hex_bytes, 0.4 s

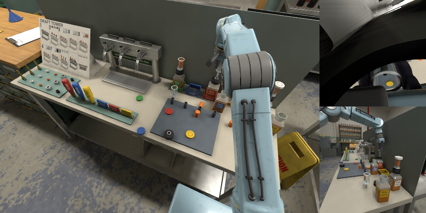R 284 443 633, 10 98 17, 84 0 -54, 32. Base. Camera 1472, 0 77 64, 100 0 0

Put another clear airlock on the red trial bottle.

7EE801862800800800B46800800800
